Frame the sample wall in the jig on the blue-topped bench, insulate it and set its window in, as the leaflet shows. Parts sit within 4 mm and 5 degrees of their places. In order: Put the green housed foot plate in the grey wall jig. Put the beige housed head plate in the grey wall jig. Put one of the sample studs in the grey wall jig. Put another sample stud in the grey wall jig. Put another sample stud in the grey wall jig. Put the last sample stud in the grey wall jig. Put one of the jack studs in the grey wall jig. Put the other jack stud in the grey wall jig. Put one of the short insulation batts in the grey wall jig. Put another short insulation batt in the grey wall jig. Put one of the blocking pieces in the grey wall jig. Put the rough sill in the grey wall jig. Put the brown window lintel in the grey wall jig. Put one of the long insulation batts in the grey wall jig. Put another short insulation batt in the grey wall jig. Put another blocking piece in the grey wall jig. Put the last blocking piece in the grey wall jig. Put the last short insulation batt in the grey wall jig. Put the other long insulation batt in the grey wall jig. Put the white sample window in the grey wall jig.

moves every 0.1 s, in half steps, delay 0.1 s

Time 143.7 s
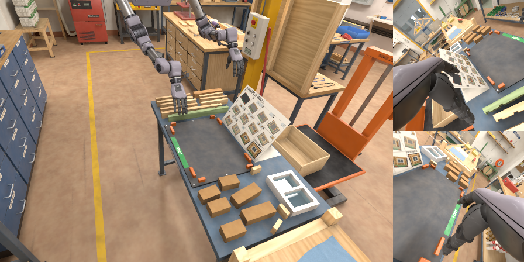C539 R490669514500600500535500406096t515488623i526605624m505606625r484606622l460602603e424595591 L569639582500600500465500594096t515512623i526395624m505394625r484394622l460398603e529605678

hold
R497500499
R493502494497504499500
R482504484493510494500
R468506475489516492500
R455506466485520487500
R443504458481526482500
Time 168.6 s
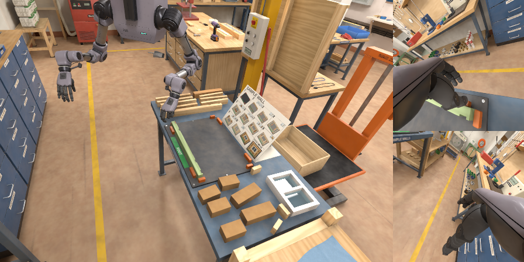C539 R322679549501600500519500402096t515488623i526605624m505606625r484606622l460602603e337651648 L469696523500600500551500586035t515478625i523428625m505428625r489460566l473462559e509645619

B505495536
B506494546
B507493554
B508492562
B509491569
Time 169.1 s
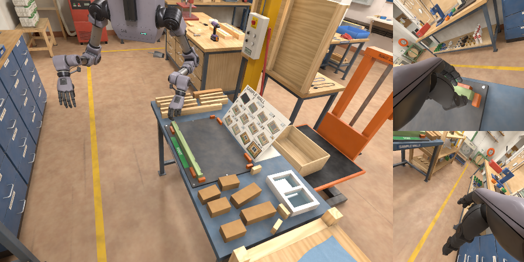C539 R331679531500600500535500406096t515488623i526605624m505606625r484606622l460602603e330651633 L480696530500600500537500593035t515478625i523428625m505428625r489460566l473462559e505645630

B509491573
B510490578
B510490579
B510490581
B510490581
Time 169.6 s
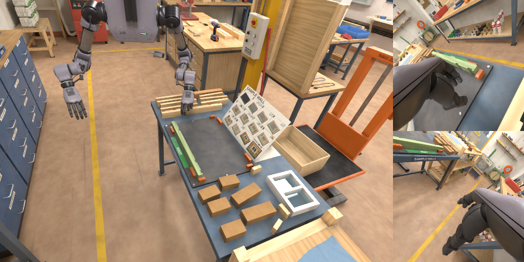C539 R352679505500600500560500420096t515488623i526605624m505606625r484606622l460602603e324651604 L497696546499600500509500600035t515478625i523428625m505428625r489460566l473462559e493645649

B511490579
B510491574
B509491571
B508492563
B507493557
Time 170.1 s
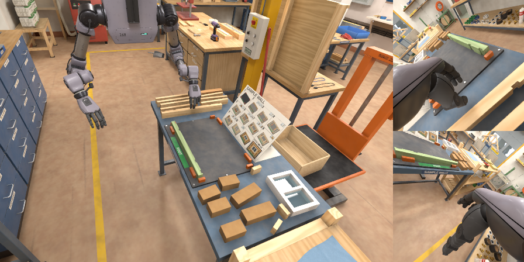C539 R381679487500600500579500439096t515488623i526605624m505606625r484606622l460602603e326651573 L508696565500600500481500598035t515478625i523428625m505428625r489460566l473462559e476645664

B506494549
B505495539
B504496529
B502498518
B501499508
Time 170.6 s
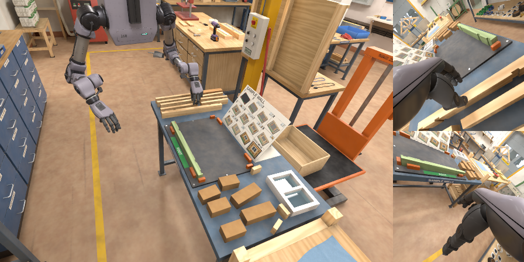C539 R398679480500600500588500452096t515488623i526605624m505606625r484606622l460602603e331651555 L512696577500600500467500594035t515478625i523428625m505428625r489460566l473462559e464645670

hold
hold
hold
hold
L498520496
L497540493500502500500
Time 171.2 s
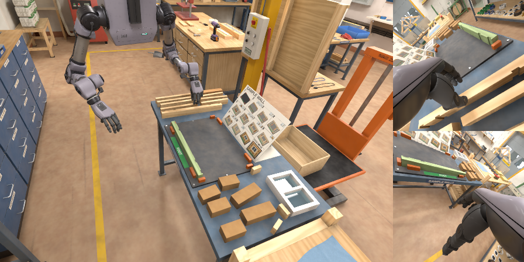C539 R398679480500600500588500452096t515488623i526605624m505606625r484606622l460602603e332651554 L512696578500600500466500594035t515478625i523428625m505428625r489460566l473462559e463645670

L495548494
L497544495
L499536498
L499528498
L500522500
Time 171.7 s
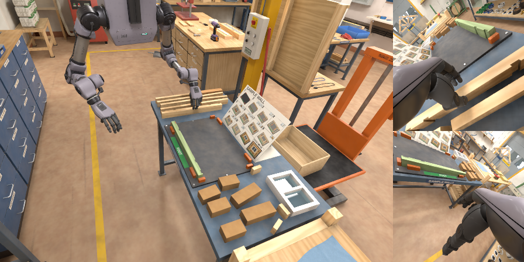C539 R398679480500600500588500452096t515488623i526605624m505606625r484606622l460602603e332651554 L511707576500600500467500594035t515478625i523428625m505428625r489460566l473462559e458648665

L500518500
L500510500
hold
hold
Lt500498500i500502500m500502500
Lt500495500i500505500m500506500
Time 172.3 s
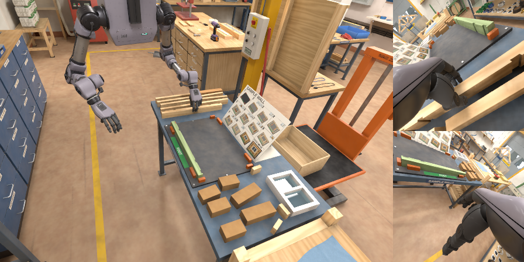C539 R398679480500600500588500452096t515488623i526605624m505606625r484606622l460602603e332651554 L511711576500600500467500594035t515478625i523428625m505428625r489460566l473462559e457649664

Lt500495500
Lt500495500i500505500m500505500
Lt500495500i500505500m500505500
Lt500499500i500501500m500501500
Lt501489497i500505499m500505498r500500499l500500499
Lt502478492i499509496m500510495r500500497l500500497
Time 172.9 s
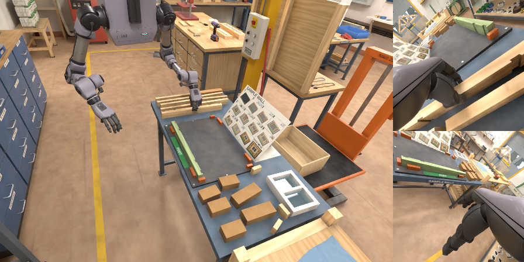C539 R398679480500600500588500452096t515488623i526605624m505606625r484606622l460602603e332651554 L511710576500600500467500594024t515473625i522435626m505435626r489460566l473462559e457649664

L500498500t502475491i499511496m500511495
L500482500t502478492r500500497
L500462500t502477492i499513496m500513495r500500497l500500498
L502442499t502476492l500500498
L502428499r500500497l500500498
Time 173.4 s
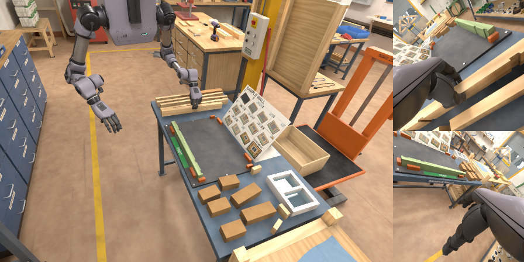C539 R398679480500600500588500452096t515488623i526605624m505606625r484606622l460602603e332651554 L511707576500600500467500594021t515471624i522435625m505435625r489459562l473462556e458648665

L506424495500498500500t502477492i499512497m500512495l500499498
L512426488500492500500r500499497l500499498
L529448471500480500500t502478493i499511497l500499498
L542470458500470500500t502479494m500511496r500499498l500499498
L550486450500466500500t502480494i499510497r500499499
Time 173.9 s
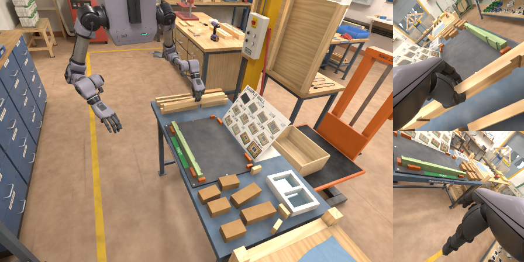C539 R398679480500600500588500452096t515488623i526605624m505606625r484606622l460602603e332651554 L515689572500600500457500590021t515471624i522436625m505435625r488459557l473461552e463648665

L551494450500466500500m500510496r500499499l500499499
L554500450502464499500t502481494i499509497r500499499
L553500449502464499500t502482494m500509496
L553500449500464500500
L551500450499464498500t502483495
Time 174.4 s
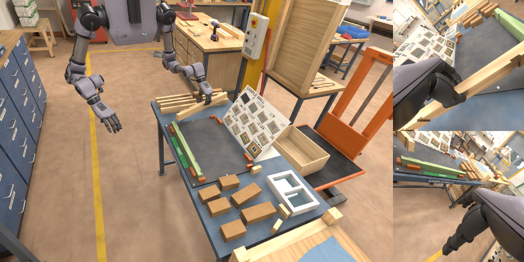C539 R398679480500600500588500452096t515488623i526605624m505606625r484606622l460602603e332651554 L529688559499600500431499572021t515471624i522436625m505435625r488457556l472460551e465656643

L542498458501470497500t502482494
L531498468502478499500
L518500483500488500500t502481494m500510496
hold
Lt502480494i499510497
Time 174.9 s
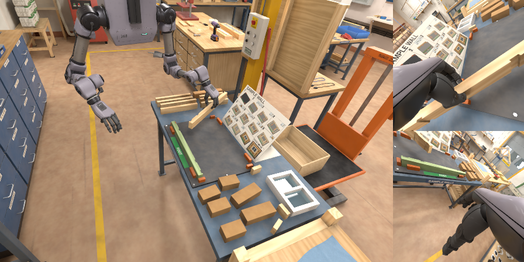C539 R399679480500600500588500452096t515488623i526605624m505606625r484606622l460602603e332651554 L538688551499600500418499557021t515471624i522436625m505436625r488457556l472460551e468658627

hold
hold
B504496503
B510488510
B518478517
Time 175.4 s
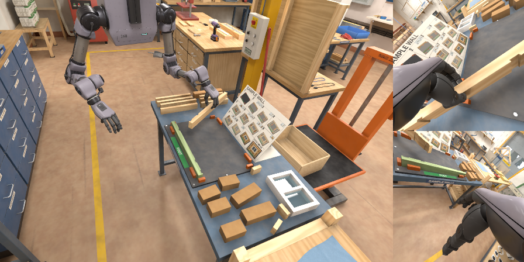C539 R399680479500600501588500453096t515488623i526605624m505606625r484606622l460602603e332651553 L538688552500600500418500557021t515471624i522436625m505436625r488457556l472460551e468658626

B525470523
B531463529
B537457534
B541453538
B543451539
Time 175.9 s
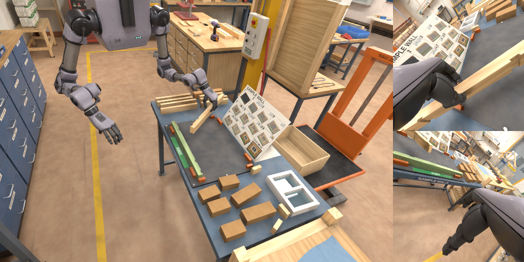C539 R404679455500600500593500462096t515488623i526605624m505606625r484606622l460602603e330651526 L535688541499600500412500548021t515471624i522436625m505436625r488457556l472460551e459658611

L501498502502500499500 B545449541
B544450540
B543451539
L502498499 B538456536
B534461532
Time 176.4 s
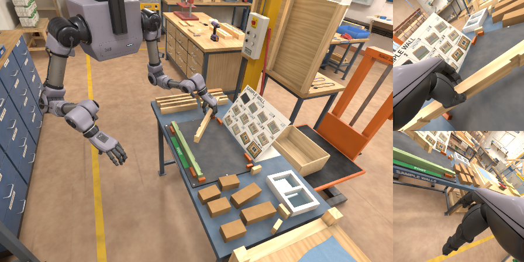C539 R417679421500600500597500476096t515488623i526605624m505606625r484606622l460602603e333651481 L533688526500600500406500534021t515471624i522436625m505436625r488457556l472460551e448658584

B528467526
B523473521
B516481515
B508491508
hold
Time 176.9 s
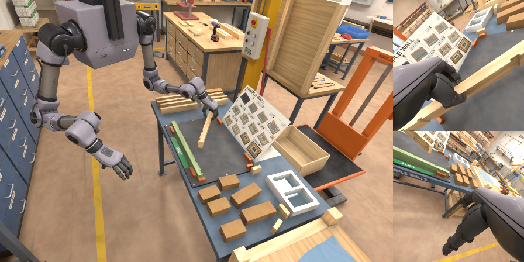C539 R426679405500600500599500484096t515488623i526605624m505606625r484606622l460602603e339651454 L534688518500600500404500527021t515471624i522436625m505436625r488457556l472460551e443658567

hold
hold
hold
hold
hold
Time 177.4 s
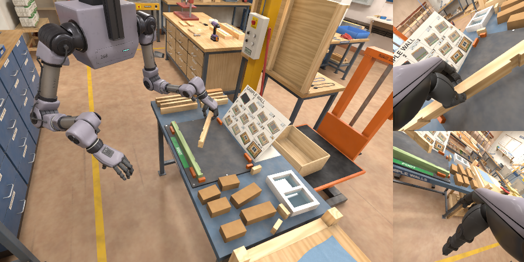C539 R426679405500600500599500484096t515488623i526605624m505606625r484606622l460602603e339651453 L534688519500600500404500527021t515471624i522436625m505436625r488457556l472460551e443658567

L515498493500492500500
L531498486500484500500
L548496475499476498500
L555498472497470499500
L559498470497468499500
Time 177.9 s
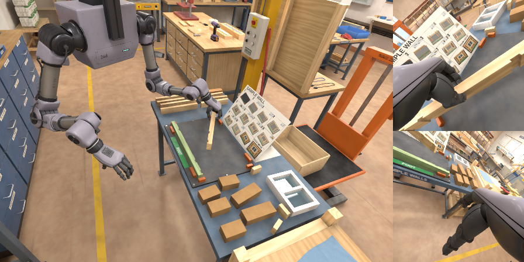C539 R426679405500600500599500484096t515488623i526605624m505606625r484606622l460602603e339651453 L541688515500600500401500514021t515471624i522436625m505436625r488457556l472460551e447658561

L561498469499468498500
L561498469499466498500
L561498469499466498500
L562500471497466499500
L560506472497468499500
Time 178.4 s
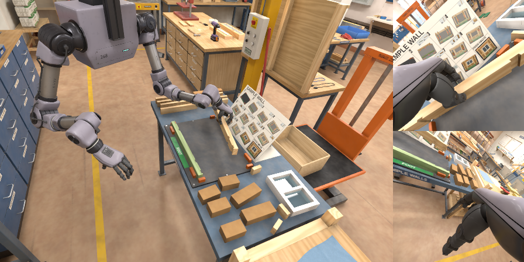C539 R426679405500600500599500484096t515488623i526605624m505606625r484606622l460602603e339651453 L557688507501600498402500483021t515471624i522436625m505436625r488457556l472460551e461654546

L551518476500474500500
L537530480500480500500
L521534488
L505530497499496498500
L500518500
